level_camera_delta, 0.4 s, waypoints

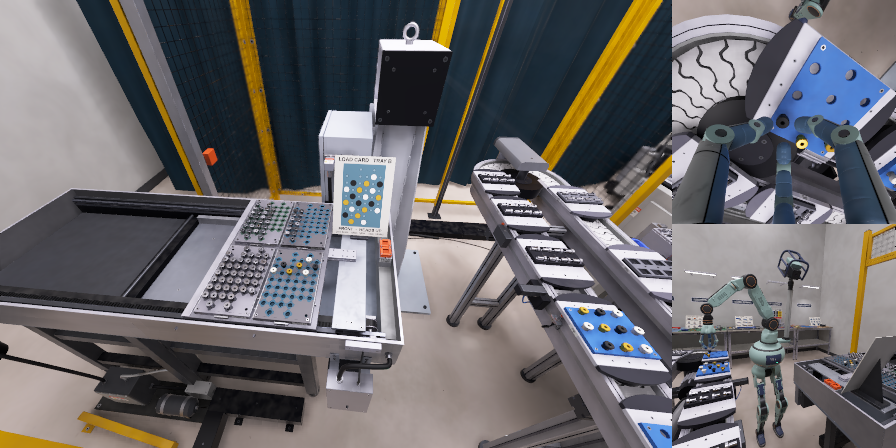R 688 555 -11, 0 100 0, 9 0 100, 29, tips 0 -23 147, 20 11 147, -19 11 146. Base. Camera 626, 0 66 75, 100 0 0

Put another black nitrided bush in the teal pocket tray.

R502505499500501500501t500500500i500500500m500500500 B500500500
